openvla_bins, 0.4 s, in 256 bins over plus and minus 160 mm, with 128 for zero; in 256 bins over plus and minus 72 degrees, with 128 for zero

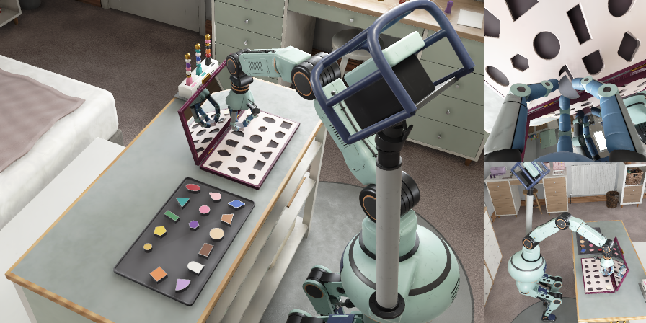R -11 -131 1904, -3 72 70, -99 5 -9, 23, tips 0 -19 145, 18 10 146, -17 9 146. Base. Camera 1272, 2 -72 -69

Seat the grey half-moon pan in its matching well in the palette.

128 138 137 128 130 130 14 128 128 128 128 128 128 128 128 128 128 128 128
